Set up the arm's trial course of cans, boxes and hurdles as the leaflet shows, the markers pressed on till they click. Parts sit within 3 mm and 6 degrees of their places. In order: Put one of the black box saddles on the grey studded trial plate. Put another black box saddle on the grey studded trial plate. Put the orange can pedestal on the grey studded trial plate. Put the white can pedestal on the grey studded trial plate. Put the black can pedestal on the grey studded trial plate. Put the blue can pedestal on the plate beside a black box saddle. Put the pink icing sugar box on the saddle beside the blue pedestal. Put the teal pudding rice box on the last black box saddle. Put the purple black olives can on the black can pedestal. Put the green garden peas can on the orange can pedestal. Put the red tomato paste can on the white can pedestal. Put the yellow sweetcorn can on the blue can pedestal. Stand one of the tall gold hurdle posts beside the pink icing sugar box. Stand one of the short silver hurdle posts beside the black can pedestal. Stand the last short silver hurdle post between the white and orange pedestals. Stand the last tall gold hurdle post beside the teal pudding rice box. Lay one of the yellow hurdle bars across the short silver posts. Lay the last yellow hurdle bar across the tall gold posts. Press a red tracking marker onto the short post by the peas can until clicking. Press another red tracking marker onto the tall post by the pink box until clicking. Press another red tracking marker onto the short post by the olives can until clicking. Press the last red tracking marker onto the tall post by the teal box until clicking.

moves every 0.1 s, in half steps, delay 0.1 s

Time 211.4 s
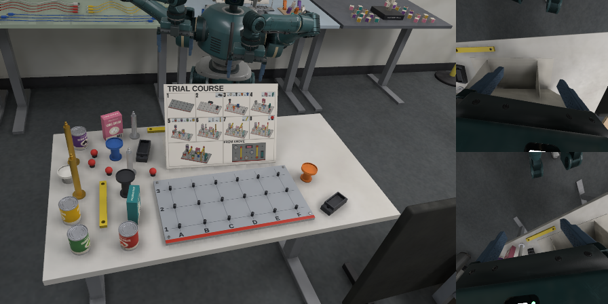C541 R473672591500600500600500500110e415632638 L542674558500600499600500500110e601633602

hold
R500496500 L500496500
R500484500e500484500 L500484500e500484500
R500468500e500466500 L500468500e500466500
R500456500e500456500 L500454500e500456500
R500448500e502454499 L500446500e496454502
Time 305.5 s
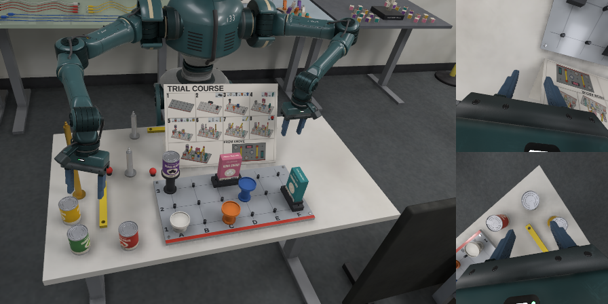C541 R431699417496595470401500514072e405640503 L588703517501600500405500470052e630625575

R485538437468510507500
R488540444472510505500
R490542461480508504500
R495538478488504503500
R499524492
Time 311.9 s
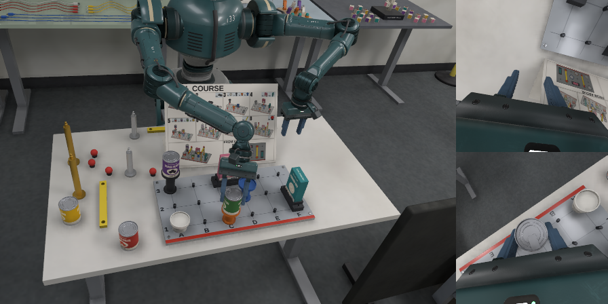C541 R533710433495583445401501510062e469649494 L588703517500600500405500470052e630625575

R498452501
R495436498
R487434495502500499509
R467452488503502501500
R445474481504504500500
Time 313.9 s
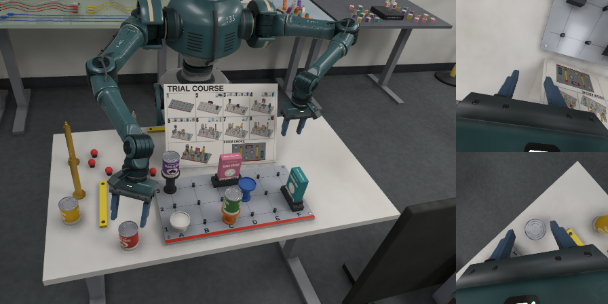C541 R461711407492591460403501523072e428647493 L588703517501600500405500470052e630625575

hold
R500500500
hold
R500502500
R500512500
R500526500
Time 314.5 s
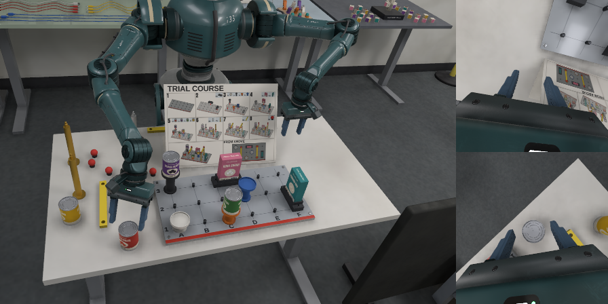C541 R460713407492592461403501523072e429649493 L588703517500600500405500470052e630625575

R500542500
R500552500
R500548500
R502536499498500501465
R500520500
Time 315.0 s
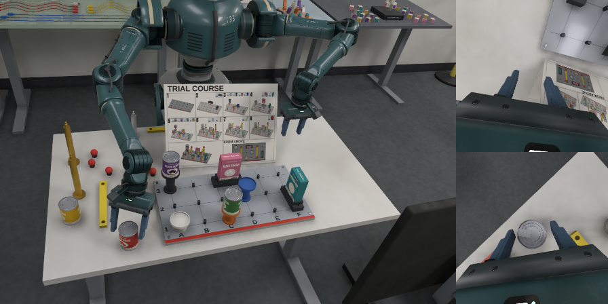C541 R460724407492592461403501523072e432654494 L588703517501600500405500470052e630625575

hold
R500500500
hold
hold
hold
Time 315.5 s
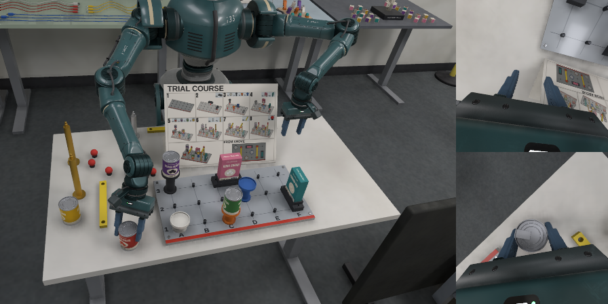C541 R460726407491591460403501523052e433655494 L588703517501600500405500470052e630625575

hold
R500480500
R503460501500498500500
R515444505500490500500
R526442511500482500500
R538446515500474500500
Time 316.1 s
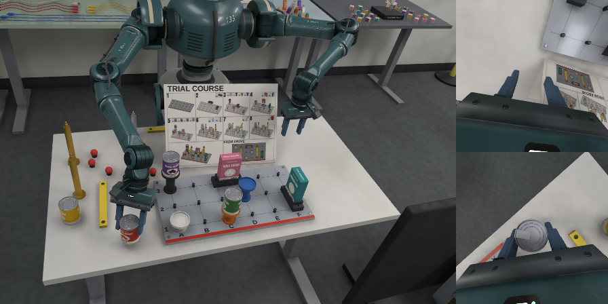C541 R463716408494591459401501516052e429650494 L588703517500600500405500470052e630625575

R547456520500468500500
R552462522500466500500
R550468523500466500500
R552474522500464500500
R552484522502464499500
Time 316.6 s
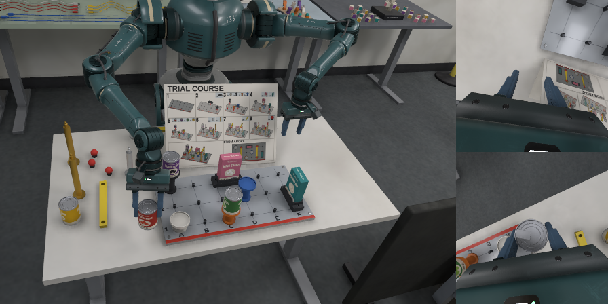C541 R476706414506591459401500484052e425646494 L588703517500600500405500470052e630625575

R552492522502466499500
R552496522499466498500
R551500524499464498500
R548502523500466500500
R542506519500470500500
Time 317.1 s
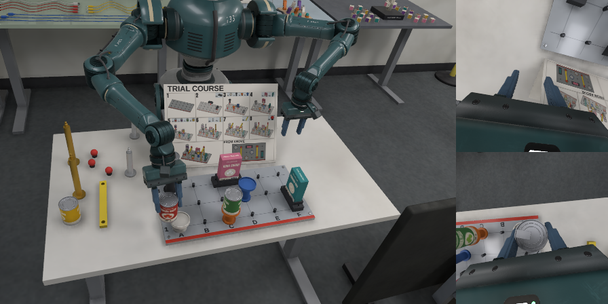C541 R489705419519591463410501456052e426647494 L588703517501600500405500470052e630625575

R537512515500476500500
R524522512500484500500
R516528507500490500500
R506520504
R501506502500498500500
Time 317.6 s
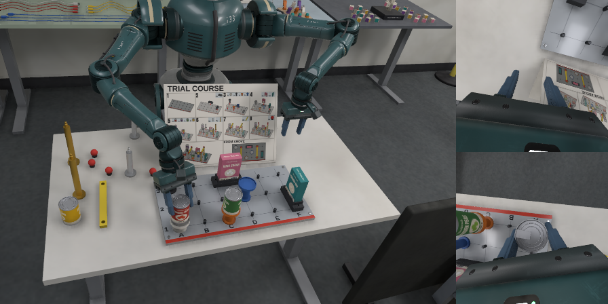C541 R496711422525591467419501441052e430650493 L588703517501600500405500470052e630625575

hold
hold
R500500500
R500504500
R503508501
R503508501
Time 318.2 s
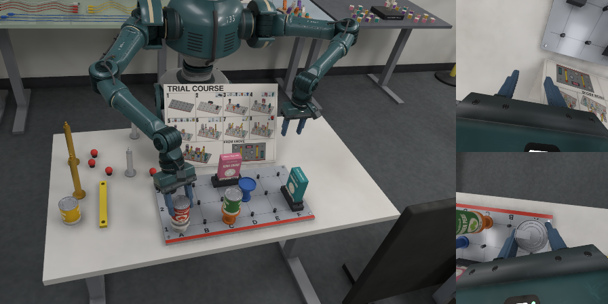C541 R496712422525591467419501441052e430650493 L588703517501600500405500470052e630625575

R500508500
R498510501
R500510500
R500506500
hold
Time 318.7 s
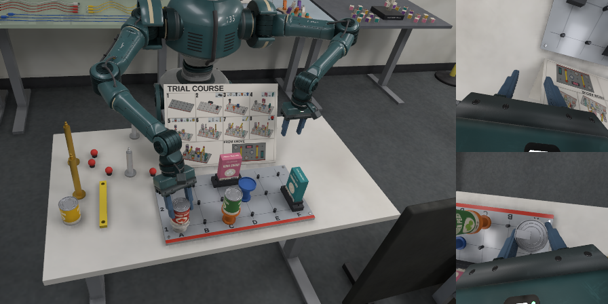C541 R497714422525591467419501441052e431651493 L588703517501600500405500470052e630625575

hold
R500500500500500500512
R500498500
R500478500e496482500
R498456501
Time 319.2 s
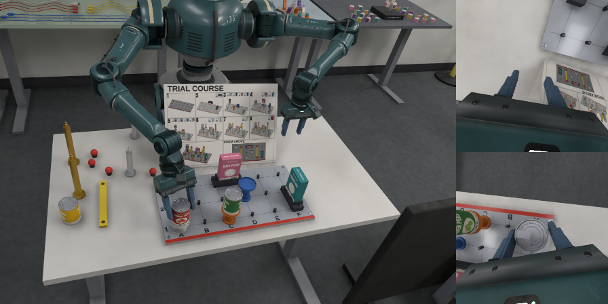C541 R497712422525591467419500441064e430650493 L588703517500600500405500470052e630625575

R496440500
R492436501502502499508
R475448502503504501500
R455468501503504503500
R429486501503508503500
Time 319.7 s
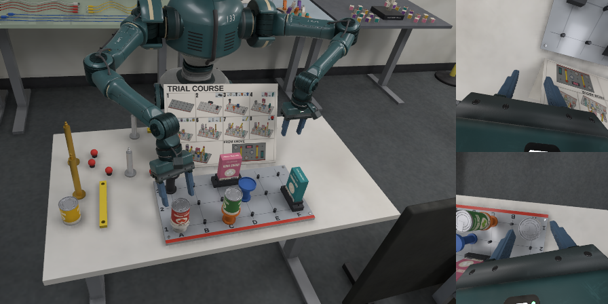C541 R491699423523592467418500443072e425643494 L588704517500600500405500470052e630625575

R413496503505510502500
R400504504508512503500
R398508505508512503500
R398514505506512504500
R398516505507512506500
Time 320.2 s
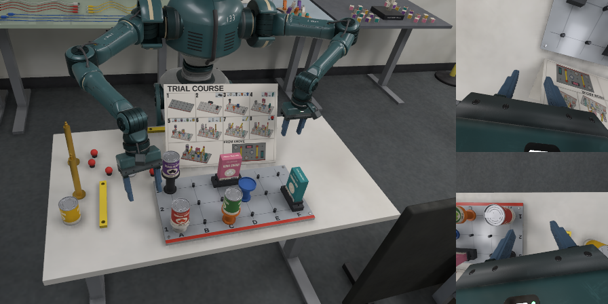C541 R465700424517594470412501452072e410643500 L588703517500600500405500470052e630625575

R398516503509512505500
R398516503508512503500
R396518506508512503500
R398518505508512503500
R398516503505514502500
